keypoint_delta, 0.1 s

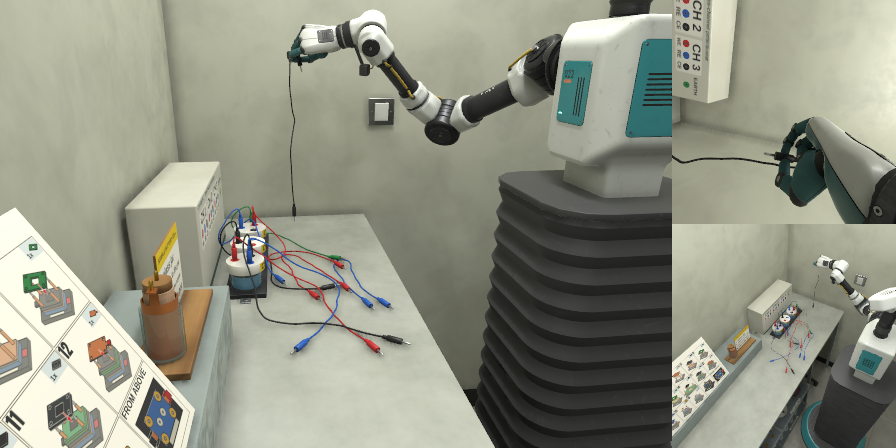R -105 11 1377, -58 41 70, -80 -17 -57, 0, tips 16 37 105, 21 57 108, 7 46 62, -10 44 56, -22 42 51. Base. Camera 512, 0 33 95, 100 0 0

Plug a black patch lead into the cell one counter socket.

R502479508497490503497490502t503511494i500489494m500500499r500500499l500500500
